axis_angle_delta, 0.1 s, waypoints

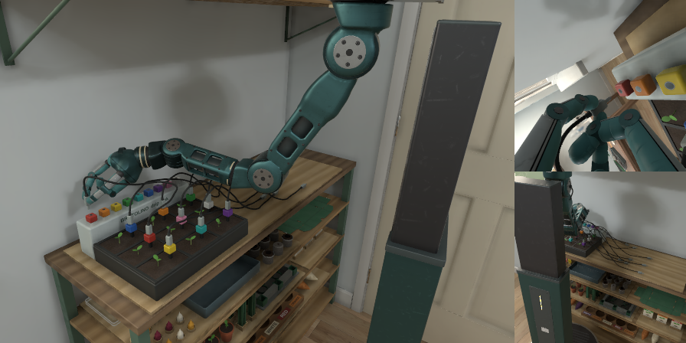R 645 237 1023, 34 75 -57, -86 0 -51, 15, tips 0 -12 154, -18 -11 99, -13 7 151. Base. Camera -101 779 1476, 41 -82 -41, -89 -46 3

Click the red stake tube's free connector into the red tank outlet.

position: -0.1 -0.1 -0.9; rotation: -0.71 -0.69 -0.13 0.3; gripper: 0.1; thumb: 0.0 1.8 -1.0; index: 0.0 0.0 0.0; middle: 2.3 -1.3 -1.6
base: 0.0 0.0 0.0
